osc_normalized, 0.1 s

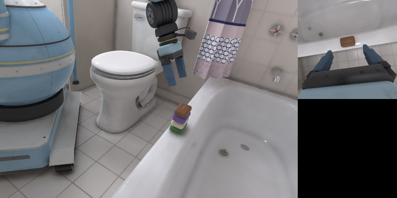R 423 656 588, 33 34 -88, 71 -70 0, 94. Camera 956 370 824, -82 29 -50, 25 96 14

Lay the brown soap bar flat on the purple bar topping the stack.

done
